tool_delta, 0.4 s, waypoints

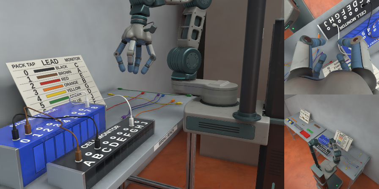R -33 118 925, -12 97 -20, -98 -8 21, 57, tips 0 -38 157, 39 0 157, 0 38 157, -38 0 157. Base. Camera 360, 0 23 97, 100 1 0

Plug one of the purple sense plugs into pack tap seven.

R421542510509522534499t500499500i501500500m500500500r500500500 B500500500
